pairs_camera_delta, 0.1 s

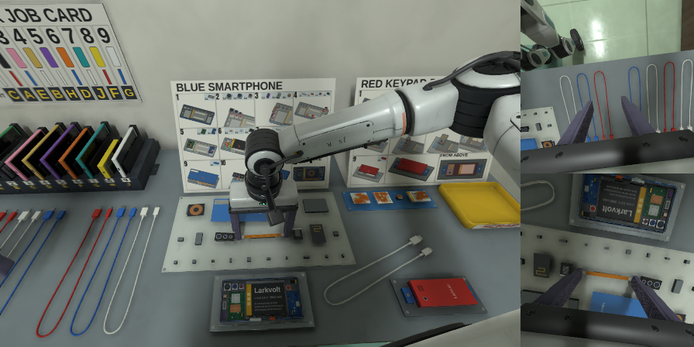R 6 143 565, 0 69 73, -100 4 -5, 106. L -437 146 359, 0 69 72, -100 5 -4, 60. Base. Camera 526, 0 -69 -73

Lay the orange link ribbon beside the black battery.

R: position x=+0 y=+0 z=+0 grip=-6 | L: position x=+0 y=+0 z=+0
